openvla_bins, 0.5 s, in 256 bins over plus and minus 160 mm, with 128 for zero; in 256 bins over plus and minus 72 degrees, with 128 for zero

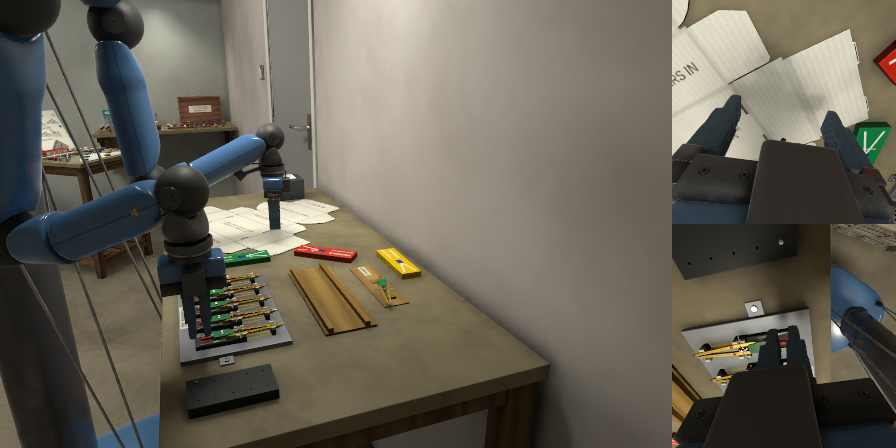R -217 164 736, 1 95 33, -95 12 -30, 11. L -168 -14 1276, 2 95 31, 13 31 -94, 94. Base. Camera 441, -2 -95 -31

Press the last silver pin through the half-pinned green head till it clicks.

141 157 67 128 128 128 30 128 128 128 128 128 128 255 128 128 128
